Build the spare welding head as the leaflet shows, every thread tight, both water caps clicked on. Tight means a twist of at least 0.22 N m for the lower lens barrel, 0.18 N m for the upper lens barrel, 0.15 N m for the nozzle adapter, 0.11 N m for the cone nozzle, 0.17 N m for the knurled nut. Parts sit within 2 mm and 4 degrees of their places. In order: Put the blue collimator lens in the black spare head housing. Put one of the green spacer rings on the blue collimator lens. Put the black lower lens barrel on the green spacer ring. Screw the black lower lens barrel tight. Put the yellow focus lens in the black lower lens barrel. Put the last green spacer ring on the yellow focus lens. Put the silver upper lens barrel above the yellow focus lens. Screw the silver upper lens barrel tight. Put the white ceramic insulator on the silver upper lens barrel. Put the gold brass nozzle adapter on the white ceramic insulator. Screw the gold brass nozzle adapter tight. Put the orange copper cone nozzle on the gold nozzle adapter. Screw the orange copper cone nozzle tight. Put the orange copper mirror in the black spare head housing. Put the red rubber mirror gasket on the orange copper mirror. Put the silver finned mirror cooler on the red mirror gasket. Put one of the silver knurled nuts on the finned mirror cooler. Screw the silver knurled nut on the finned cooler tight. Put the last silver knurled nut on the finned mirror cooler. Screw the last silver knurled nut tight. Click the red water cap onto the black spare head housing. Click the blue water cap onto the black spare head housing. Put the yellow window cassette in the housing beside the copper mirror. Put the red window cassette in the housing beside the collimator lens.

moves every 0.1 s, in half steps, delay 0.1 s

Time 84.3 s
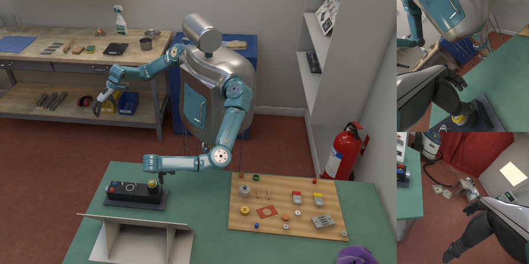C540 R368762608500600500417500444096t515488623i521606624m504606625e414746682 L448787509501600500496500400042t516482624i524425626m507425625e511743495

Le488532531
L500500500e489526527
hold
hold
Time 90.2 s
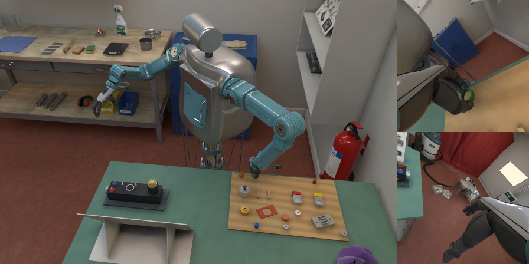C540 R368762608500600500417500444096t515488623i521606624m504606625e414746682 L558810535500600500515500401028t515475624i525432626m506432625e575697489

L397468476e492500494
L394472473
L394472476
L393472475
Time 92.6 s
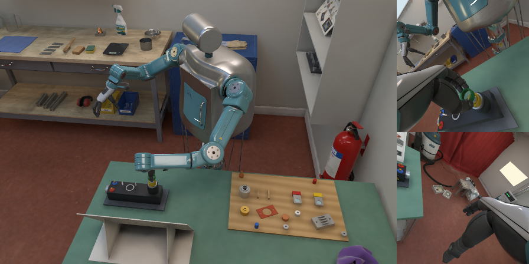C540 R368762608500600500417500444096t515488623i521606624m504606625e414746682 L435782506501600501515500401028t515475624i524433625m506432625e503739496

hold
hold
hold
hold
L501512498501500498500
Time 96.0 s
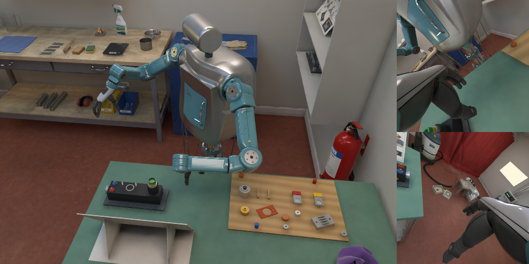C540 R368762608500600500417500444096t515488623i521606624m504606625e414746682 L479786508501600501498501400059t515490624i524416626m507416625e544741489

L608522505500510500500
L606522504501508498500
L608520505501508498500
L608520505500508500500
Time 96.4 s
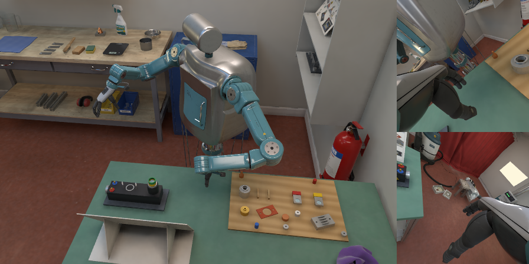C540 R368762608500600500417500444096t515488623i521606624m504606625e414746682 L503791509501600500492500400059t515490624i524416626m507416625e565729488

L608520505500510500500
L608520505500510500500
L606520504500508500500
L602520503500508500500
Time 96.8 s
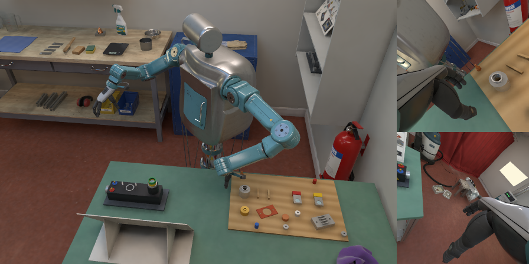C540 R368762608500600500417500444096t515488623i521606624m504606625e414746682 L526795510500600500485500401059t515490624i524416626m507416625e573704488

L584516502500506500500
L562510502500504500500
L534506501500504500500
hold
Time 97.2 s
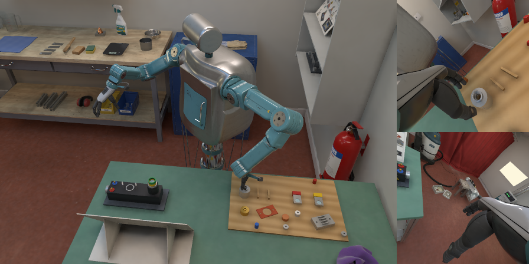C540 R368762608500600500417500444096t515488623i521606624m504606625e414746682 L543798510500600500481500402059t515490624i524416626m507416625e572690488

hold
hold
L500500500
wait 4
L500520500
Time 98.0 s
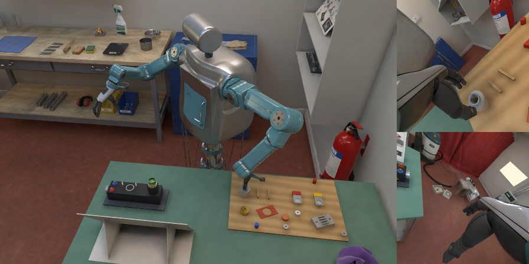C540 R368762608500600500417500444096t515488623i521606624m504606625e414746682 L545799510500600500480500402059t515490624i524416626m507416625e572690488

L498540499
L498550499
L500550500
L502540501
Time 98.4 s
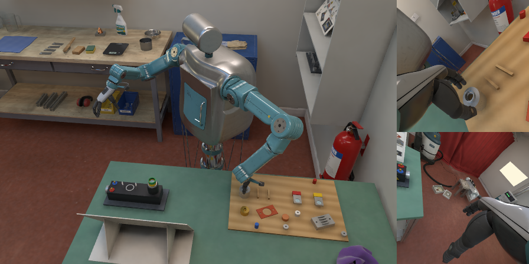C540 R368762608500600500417500444096t515488623i521606624m504606625e414746682 L545807510500600500480500402059t515490624i524416626m507416625e573698488

L500526500
hold
L500504500
hold
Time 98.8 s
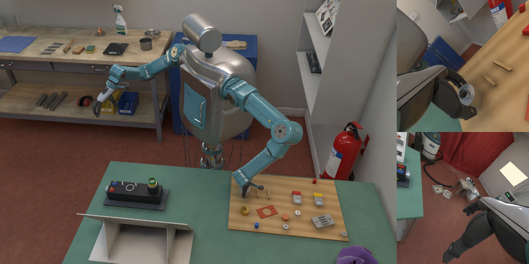C540 R368762608500600500417500444096t515488623i521606624m504606625e414746682 L545812510500600500480500402059t515490624i524416626m507416625e574705488

hold
Lt501495500i500502500m500503500
L500502500t501493500i500504500m500505500
Lm500505500
L500502500t500495500i500505500m500505500
L500502500t500501500i500505500m500505500
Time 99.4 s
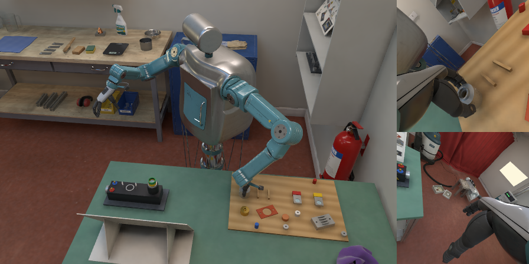C540 R368762608500600500417500444096t515488623i521606624m504606625e414746682 L545812510500600500480500402050t515485624i524420626m506421625e575705488

L500504500i500506500m500500499
Lt500496499i499502499m500502499
L501500498500498500500t501485498i499504499m500505499
L498482499500490500500t501476496i499508498m500510498
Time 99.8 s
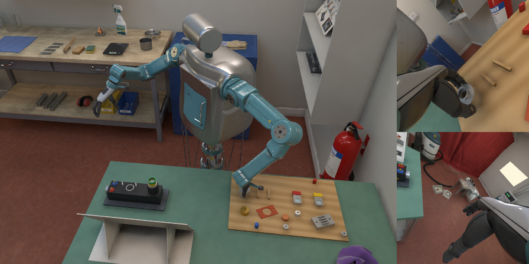C540 R368762608500600500417500444096t515488623i521606624m504606625e414746682 L545813510500600500480500402048t515485624i524423625m506422625e575706488

L491462498500478500500t502476495i499511498m500511497
L466448494500458500500t501477495i499513498m499513497
L439446488500442500500
L418452482500440500500
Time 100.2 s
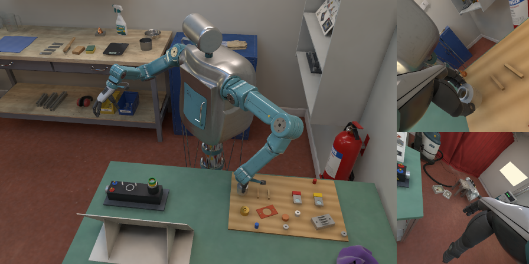C540 R368762608500600500417500444096t515488623i521606624m504606625e414746682 L540804509500600499502499400045t515482624i524423625m506423625e573697488

L405460479502444501500t502476495m500513497
L399464477502442501500
L396466477502438501500
L395468479500440500500
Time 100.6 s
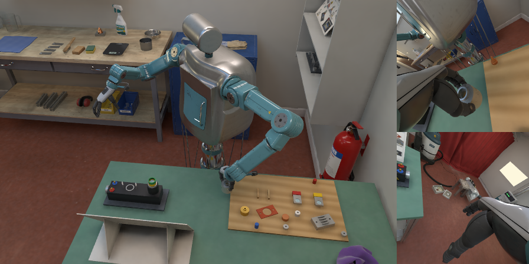C540 R368762608500600500417500444096t515488623i521606624m504606625e414746682 L520796505501600500545500411045t515483624i524423625m506423625e573694488

L395468479499442502500
L396468480499442502500
L398466484500442500500
L399466490502442501500
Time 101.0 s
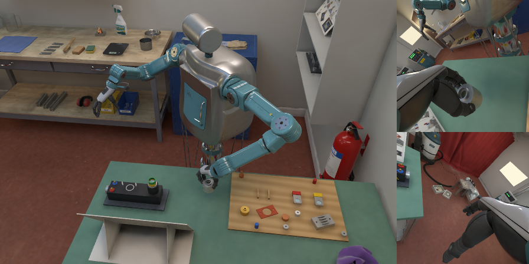C540 R368762608500600500417500444096t515488623i521606624m504606625e414746682 L498789501501600500578499438045t515483624i524423625m506423625e573699487

L399464493499442502500
L398462494499438502500
L396460497499432502500
L398460501499430502500
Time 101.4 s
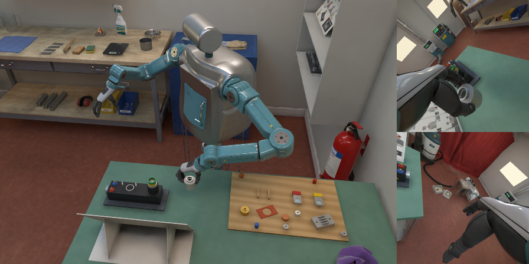C540 R368762608500600500417500444096t515488623i521606624m504606625e414746682 L477781499501600501597499477045t515483624i524423625m506423625e571719488

L401458507497428500500
L403458513497432500500
L404456519499436502500
L404464522500436500500
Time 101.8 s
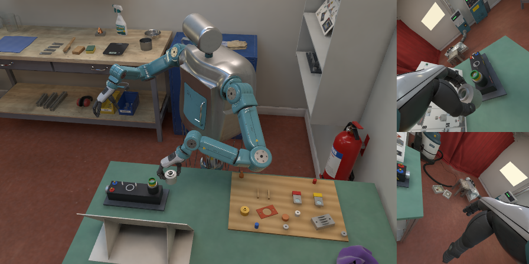C540 R368762608500600500417500444096t515488623i521606624m504606625e414746682 L456773501500600500596500527045t515483624i524423625m506423625e551742491

L406476523498432499500
L423498521498432499500
L444518517498434499500
L469530511498444499500
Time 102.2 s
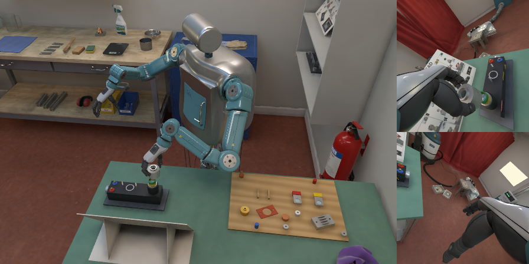C540 R368762608500600500417500444096t515488623i521606624m504606625e414746682 L438770505500600501572499569045t515483624i524423625m506423625e521752499

L488532506497460500500
L498524503497478500500
hold
hold
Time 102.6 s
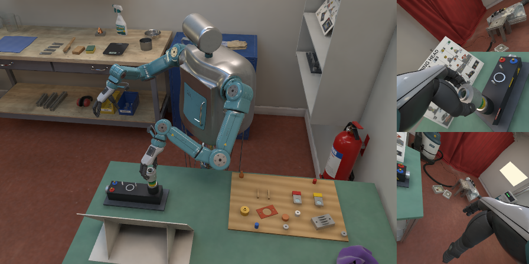C540 R368762608500600500417500444096t515488623i521606624m504606625e414746682 L435775506500600500552500585045t515483624i524423625m506423625e512756506

hold
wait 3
L503512500
L504526498
L503534500
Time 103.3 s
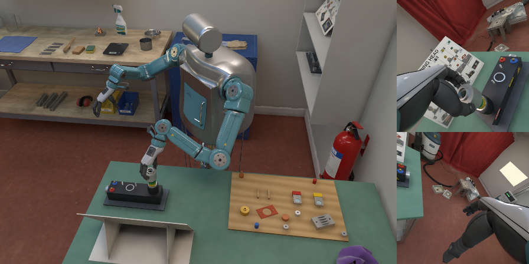C540 R368762608500600500417500444096t515488623i521606624m504606625e414746682 L435776506500600500552500585045t515483624i524423625m506423625e512757506

L503534500
L500528500
L500524500
L500518500
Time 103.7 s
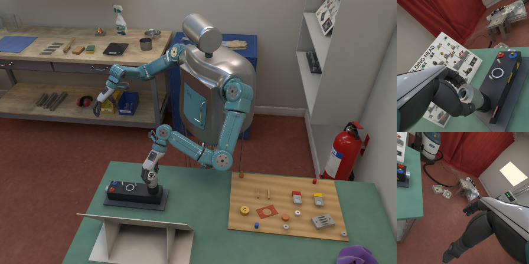C540 R368762608500600500417500444096t515488623i521606624m504606625e414746682 L436783506500600500552500585045t515483624i524423625m506423625e515759507

L500516500
hold
hold
hold
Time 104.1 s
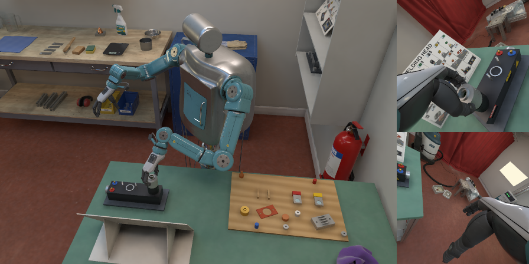C540 R368762608500600500417500444096t515488623i521606624m504606625e414746682 L435786506500600500552500585045t516483624i525423625m506423625e516760508

L503500500500522500500e518490481
L503500500500548500500
L503502500500572500500
L503502500501590498500
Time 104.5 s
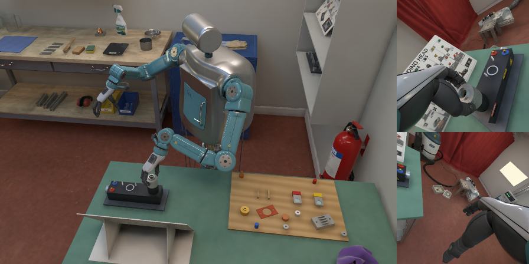C540 R368762608500600500417500444096t515488623i521606624m504606625e414746682 L436786506500600500566500575045t516483624i525423625m506423625e520758504

L503502502501598498500
L504502501502600501500t499476494m500513496
L504502501502602501500
L504502501503602500500
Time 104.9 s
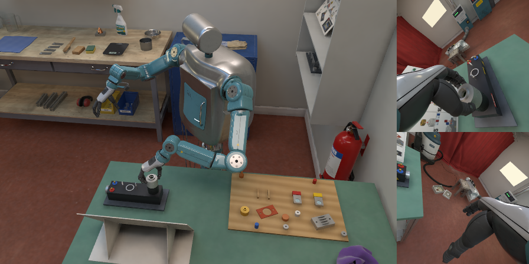C540 R368762608500600500417500444096t515488623i521606624m504606625e414746682 L436786506500600499599500517045t516482624i524423625m506423625e530750494

L506502499503600500500
L504502498502600501500
L503502500500602500500t502478495m500515496
L504502501500602500500
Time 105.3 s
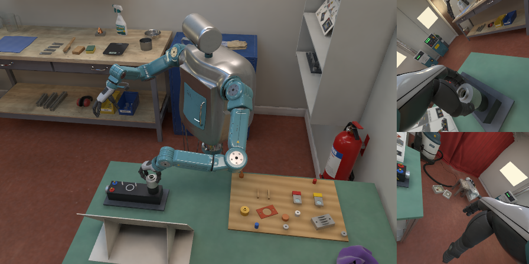C540 R368762608500600500417500444096t515488623i521606624m504606625e414746682 L436786506500600500585500447045t514481624i525422625m506422625e526742490

L504502501501602498500
L503502500500602497500
L503502500498602499500
L506502499498600499500t504478495i498512498
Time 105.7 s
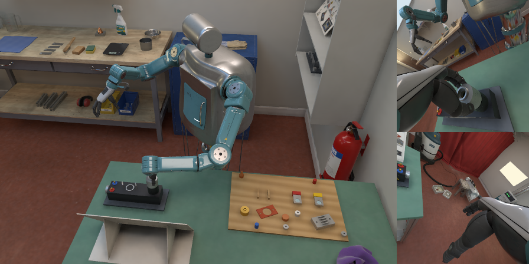C540 R368762608500600500417500444096t515488623i521606624m504606625e414746682 L436786506499600500526500404045t513482624i524423625m506422625e508738493

L504502498498600499500
L504500498500594497500t505477495
L504500498500560497500
hold
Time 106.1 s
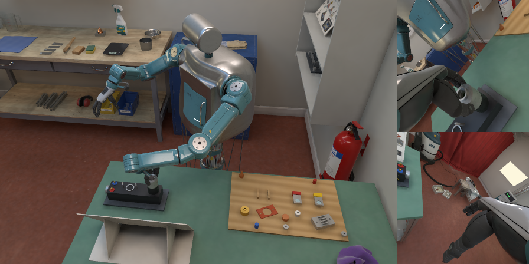C540 R368762608500600500417500444096t515488623i521606624m504606625e414746682 L436786506499600501456500410045t513483624i524424625m506423625e489731501

L506500499498504499500
hold
hold
L500498500500500500500
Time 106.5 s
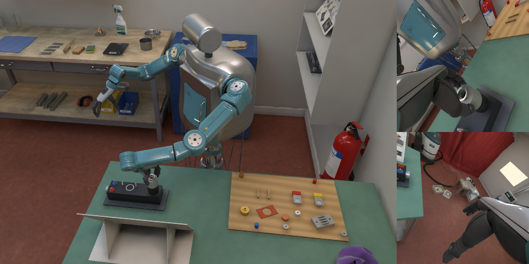C540 R368762608500600500417500444096t515488623i521606624m504606625e414746682 L436786506500600501447500415045t514483624i524424625m506424625e486730503

hold
Lt505475495i499510499
hold
L500500500500500500500
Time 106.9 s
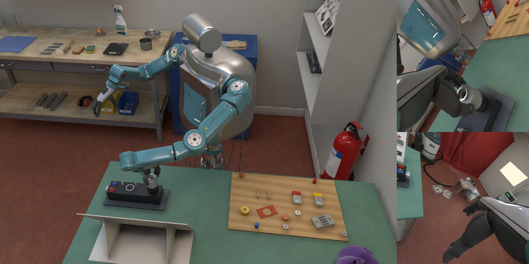C540 R368762608500600500417500444096t515488623i521606624m504606625e414746682 L436786506499600501447500415045t515483624i524424625m506423625e486730503

hold
hold
hold
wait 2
L502500501498498499500e498490493
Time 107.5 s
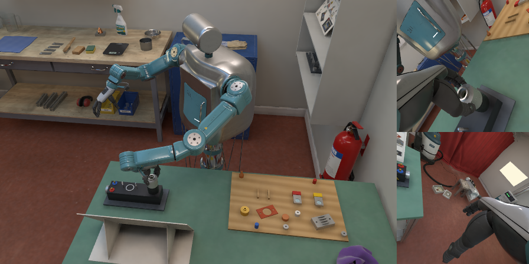C540 R368762608500600500417500444096t515488623i521606624m504606625e414746682 L435786506499600501447500415045t516483624i524424626m507424625e486730504

Le500480490
hold
L501500498t502480496i499508499m500510497e499482492
L504500498500496500500t501492499i500503500m500504499e503486487
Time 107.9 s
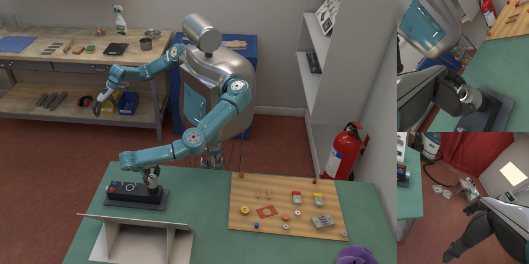C540 R368762608500600500417500444096t515488623i521606624m504606625e414746682 L435786506500600500448500415045t516483624i524424626m507424625e486727503

L505502496500492500500t500501500i500499500m500499500e510492487
L502502497500488500500i500499500m500499500e511498489
L498502499500478500500t501501500i500498500m500498500
L497502500500452500500t501502500i500497500m500498500
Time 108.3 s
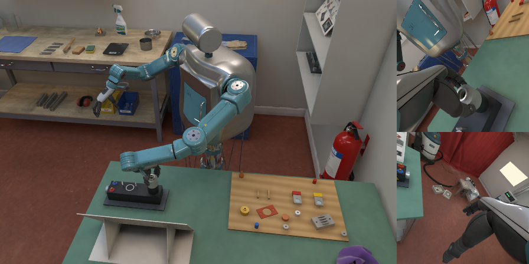C540 R368762608500600500417500444096t515488623i521606624m504606625e414746682 L436786506500600500452500412048t515485624i524423626m506422625e487725500

L497500500500422500500t501504500i500496500m500497500
L501500498500402500500
L501498498502392501500t500502500m500499500
L500498500502386501500t499500500
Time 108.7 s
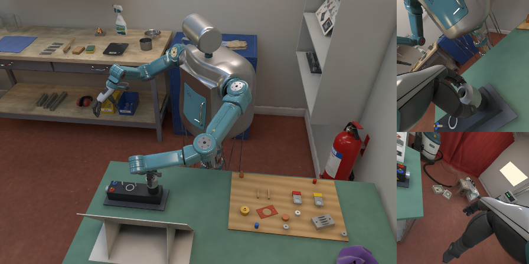C540 R368762608500600500417500444096t515488623i521606624m504606625e414746682 L436787506501600499500499400054t516488624i524419626m506419625e500728492

L500498500502386501500m500501500
L500500500500394503500
L500500500500404503500i500501500
L499500502502410501500t500499500e547482486
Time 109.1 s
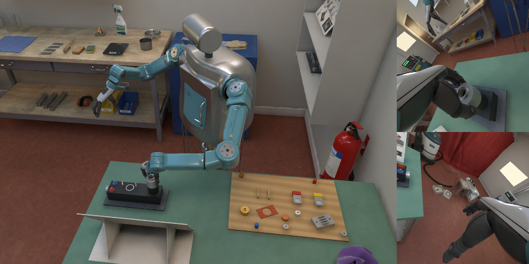C540 R368762608500600500417500444096t515488623i521606624m504606625e414746682 L436787505501600499573498431055t516488624i524418626m507419625e521730485

L500498503502416501500
L500498503500420503500
L500500503502414501500
L497500500500404500500
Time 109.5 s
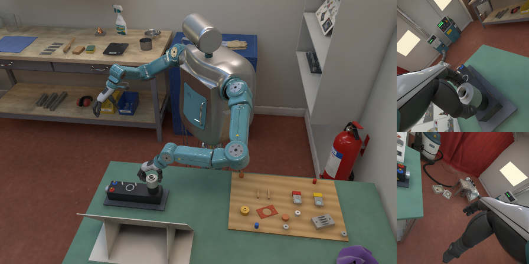C540 R368762608500600500417500444096t515488623i521606624m504606625e414746682 L436787506501600500599499487054t516488624i524419626m507419625e528729483

L497498500499396502500
L498498499499392502500
L498500499499388502500e428544540
L498502499498386499500
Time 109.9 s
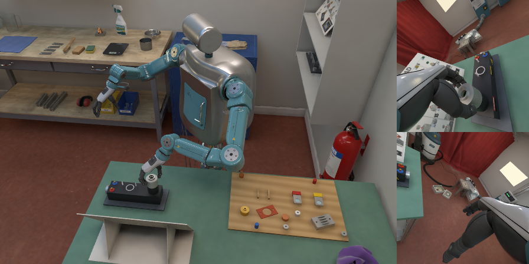C540 R368762608500600500417500444096t515488623i521606624m504606625e414746682 L436786506500600501582500557054t516488624i524419626m507419625e523738488

L498500499498394499500
L500500503500410497500
L499502504500422497500e431490530
L499502504500422497500e420426499
